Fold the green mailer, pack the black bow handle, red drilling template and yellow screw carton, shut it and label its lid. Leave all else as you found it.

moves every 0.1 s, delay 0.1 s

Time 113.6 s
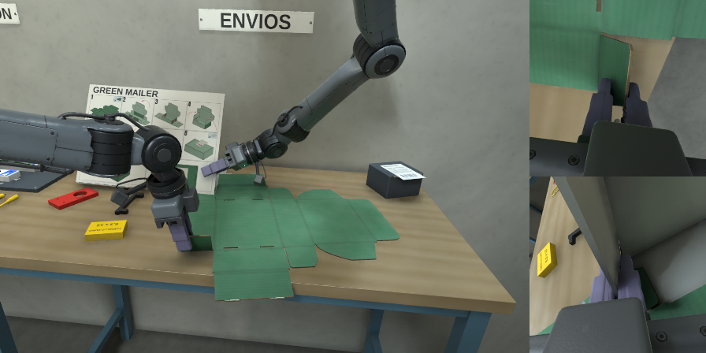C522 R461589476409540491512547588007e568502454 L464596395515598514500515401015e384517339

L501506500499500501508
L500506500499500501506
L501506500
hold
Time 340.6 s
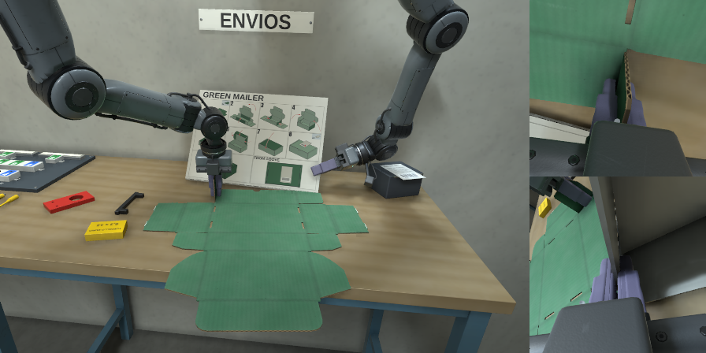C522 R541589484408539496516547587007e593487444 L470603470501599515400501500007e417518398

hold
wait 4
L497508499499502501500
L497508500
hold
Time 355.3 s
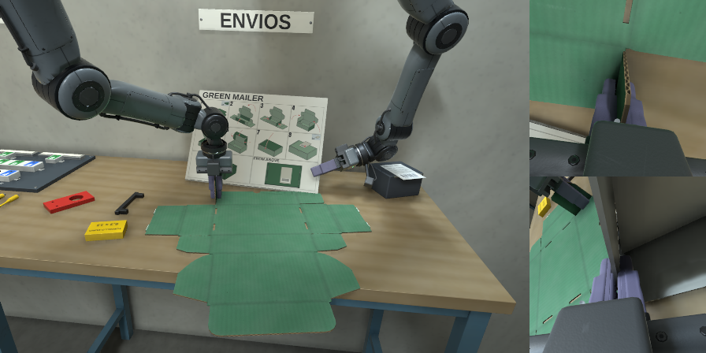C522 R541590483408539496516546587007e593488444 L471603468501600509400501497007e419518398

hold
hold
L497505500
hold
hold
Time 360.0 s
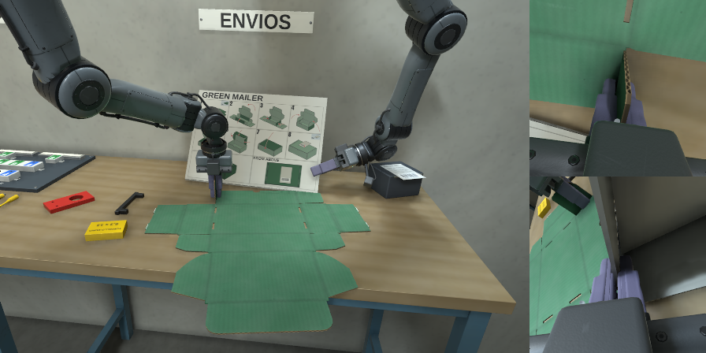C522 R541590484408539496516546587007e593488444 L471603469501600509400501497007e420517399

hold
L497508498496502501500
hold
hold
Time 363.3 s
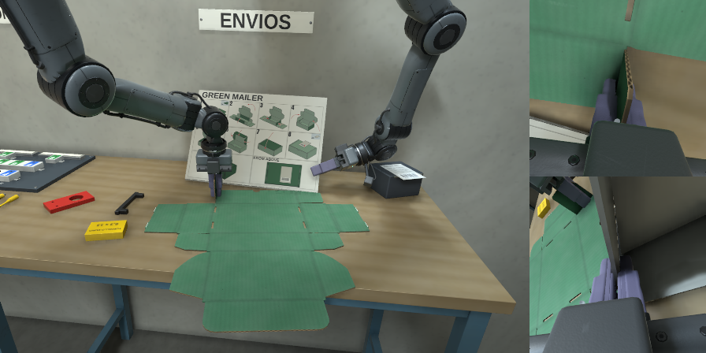C522 R541590484408539496516546587007e593488444 L471603470501600508400501498007e421517400

hold
L497509499497502501500
hold
hold
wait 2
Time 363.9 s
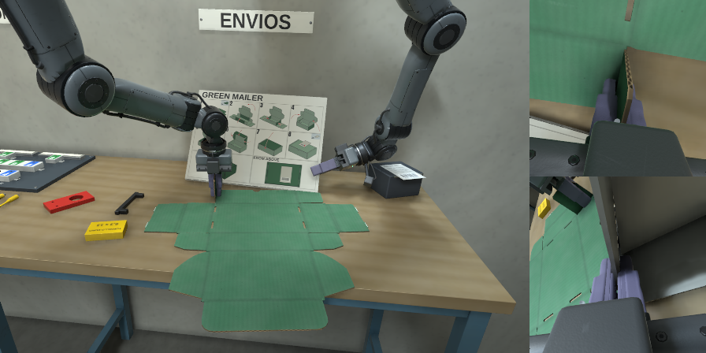C522 R541590484408539496516546587007e593488444 L470603470501600508400501498007e421517400

hold
hold
L497509498
hold
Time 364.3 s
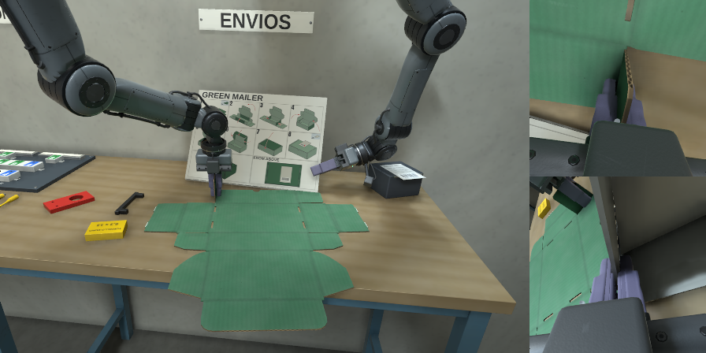C522 R541589484408539496516547587007e593488444 L470603471501600508400502498007e421517400

hold
L497509499
hold
hold
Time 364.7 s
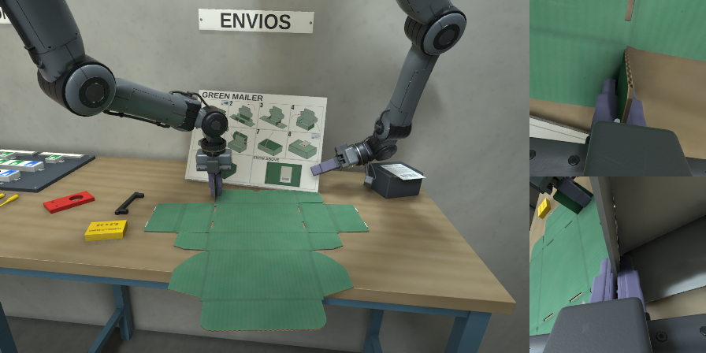C522 R541590484408539496516547587007e593488444 L470603471501600508400502499007e421517400

hold
hold
hold
hold
L497509499
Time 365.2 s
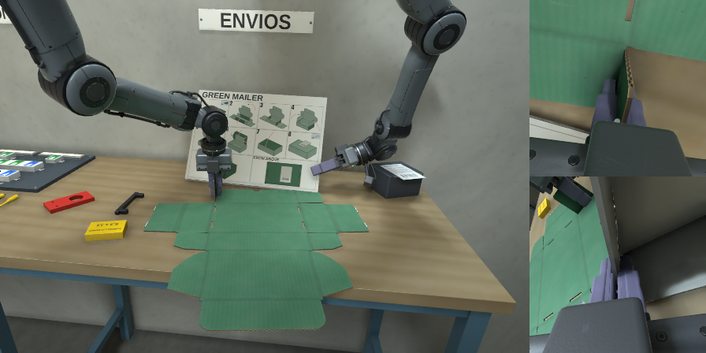C522 R541589485408539496516547587007e593488444 L470603471501600508400501499007e421517400

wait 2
L497510499
hold
L497509499
L497509499
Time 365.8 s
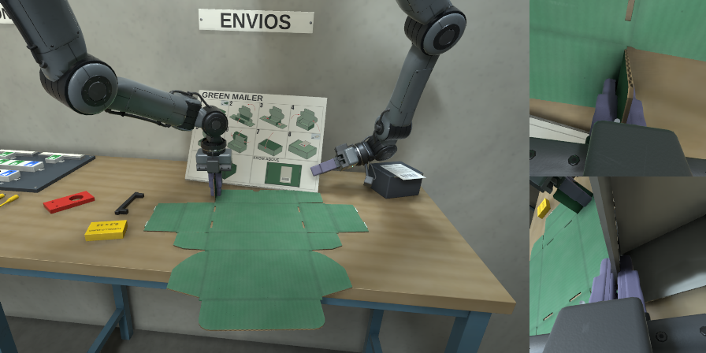C522 R541590485408539497516546587007e593488444 L470603471501600508400501499007e422516401

hold
L497509500
hold
hold
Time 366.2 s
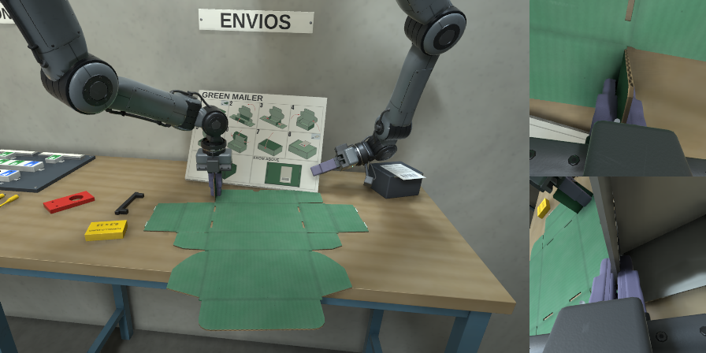C522 R541590484408539497516546587007e593488444 L470603471501600507400501499007e422516401

hold
hold
L497509500
hold
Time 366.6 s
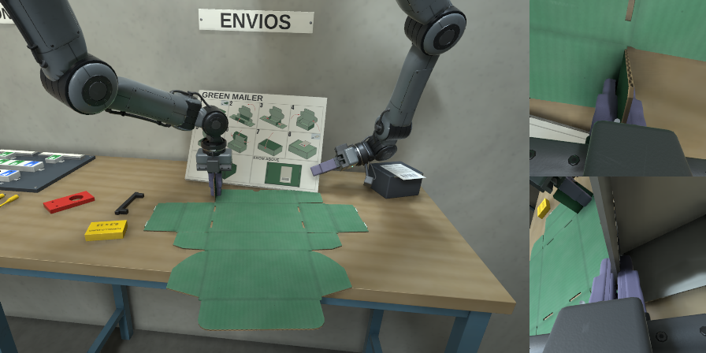C522 R541590484408539497516546587007e593488444 L470603471501600507400501499007e422516401

L497509500498501501500
hold
hold
L497509500
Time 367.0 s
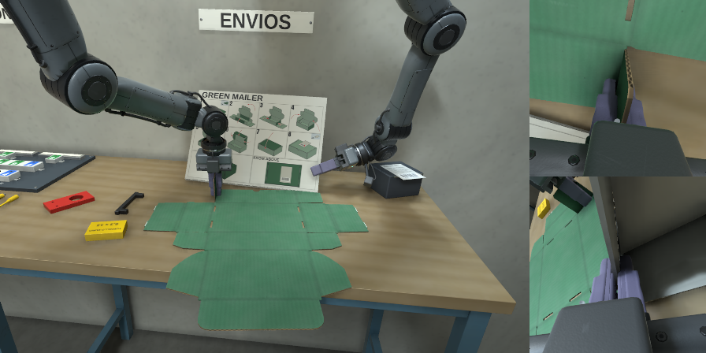C522 R541590484408539497516547587007e593488444 L470603471501600508400501499007e422516401

hold
hold
L497509500
hold
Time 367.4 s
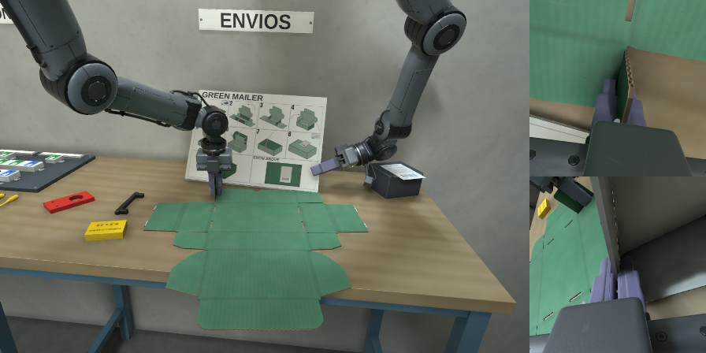C522 R541589485408538496516547587007e593488444 L470603472501600509400501499007e421516401

hold
hold
hold
hold
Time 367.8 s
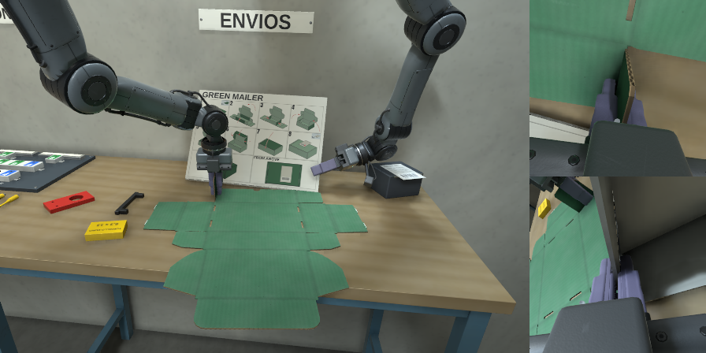C522 R542590484408539496516547587007e592488444 L471603472501600508400501500007e421516401

L496510498
L497508499
L497509499
hold
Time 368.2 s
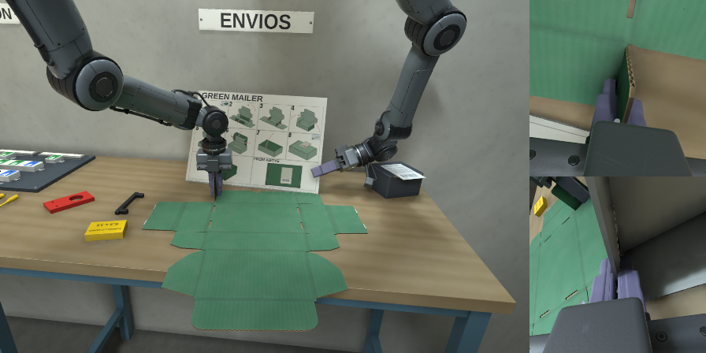C522 R542591484408540497517546587007e593488444 L470603472501600504400501500006e423515403

hold
L498506499
L498506499502501501500
hold
hold
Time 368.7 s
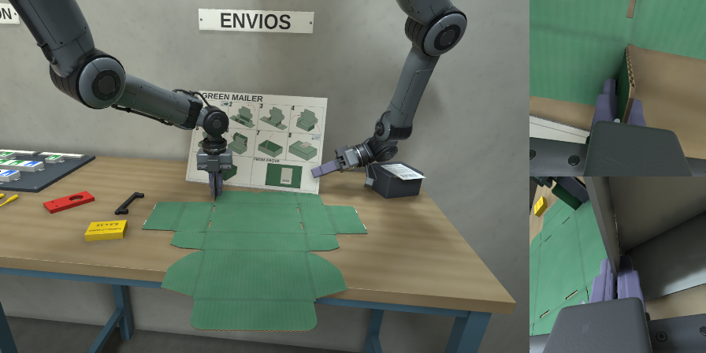C522 R542591484408540497517546587007e593488444 L470604472501600503400501501006e424514404

L497506500
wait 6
L497506501
hold
hold
hold
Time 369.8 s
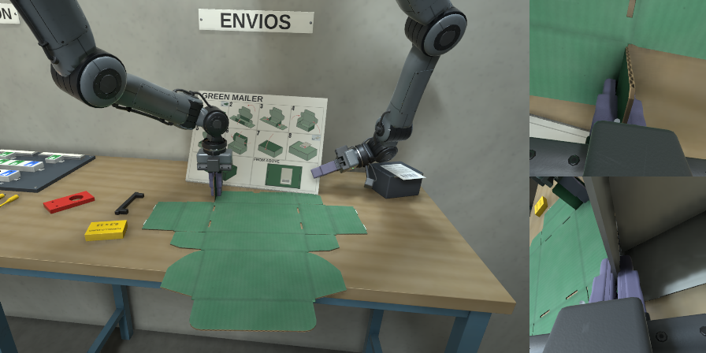C522 R542591483408540497517546587007e593489444 L470604472501600503400501501006e424514405

hold
L497506501503501501500
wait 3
L499505495
L501504489
L504504481
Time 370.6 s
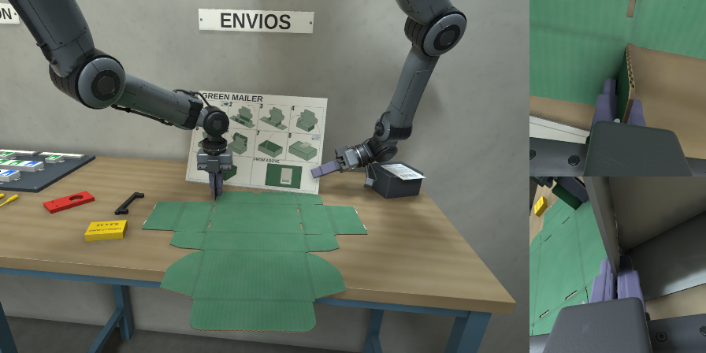C522 R541591484408540497517546587007e593489444 L470604472501600504400500501006e424514404

L506503478
L507502477
L506501478
L506501481501500500500
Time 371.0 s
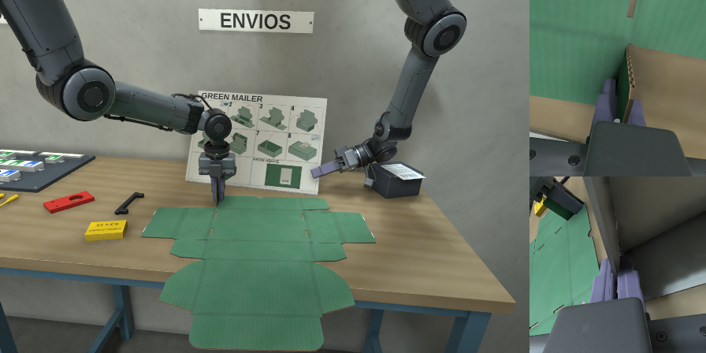C522 R541591483408540497517546587007e593489444 L473604463500600505400500502006e422518397

L505500485
L503500492
hold
R500500500499500499500
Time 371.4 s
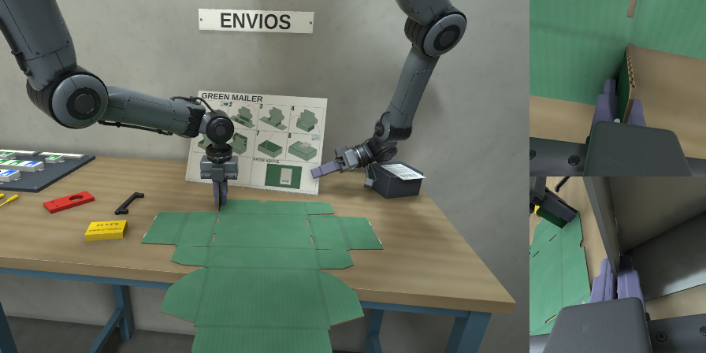C522 R541591483408540497517546587007e593489444 L475603458500600505400500502006e420520393

hold
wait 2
L500500500500500500534
hold
hold
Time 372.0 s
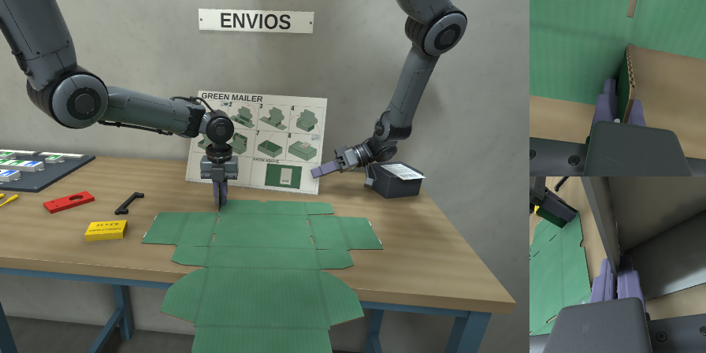C522 R541591483409540497518547587007e593488444 L475603458501600505400500501006e420520393

hold
hold
hold
hold
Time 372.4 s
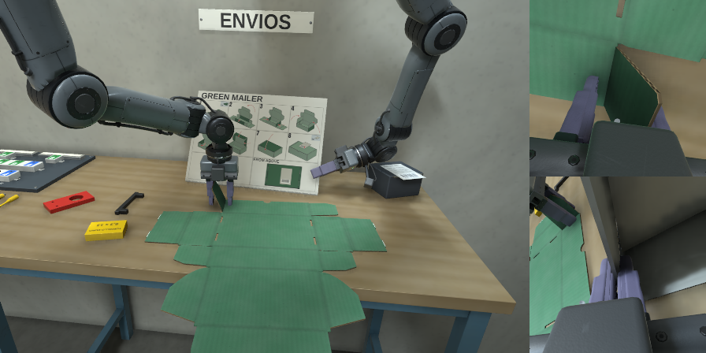C522 R541591483409540497518547586007e593488444 L475603458500600505400500502040e420520393

hold
L500491501
L499473501
L497461500
L495459499e511508478
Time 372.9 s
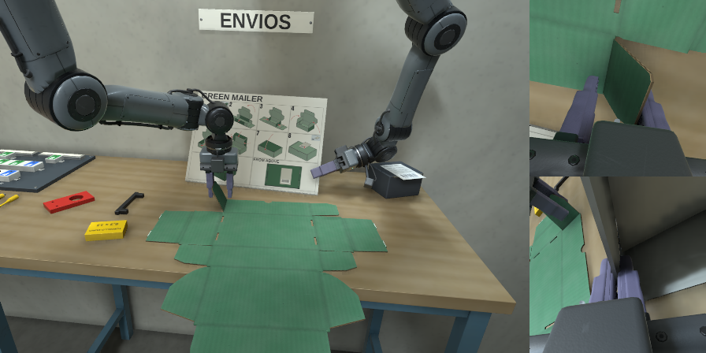C522 R541591483409540497518547586007e593488444 L475595458501600506400501502040e421521391

L492462495500497500500
L487468488500491500500
L481474482500486501500
L478479478499484501500
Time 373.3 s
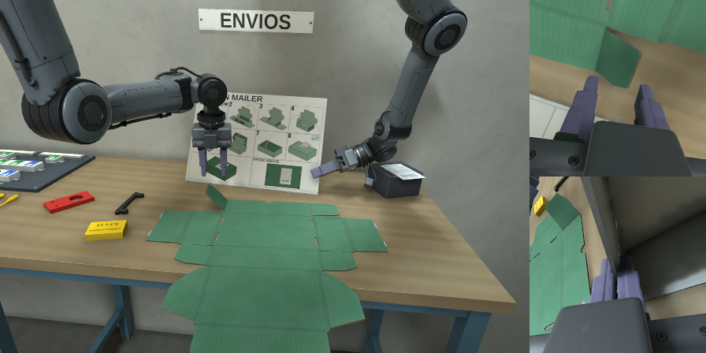C522 R541591483409540497518547586007e593488444 L470580454500600506400501492040e426525379

L477481477499483500500
L477482477500483500500
L477482477500483501500
L478482477500483501500
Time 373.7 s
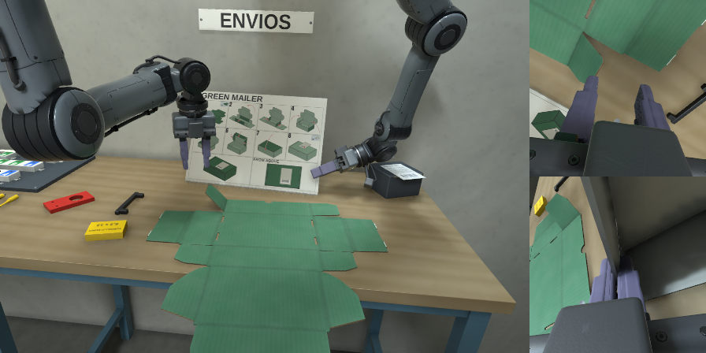C522 R541591483409540497518547586007e593488444 L460571443499600506405501467040e430526363

L484487483500487500500
L492494492
L498499499499499501500
hold
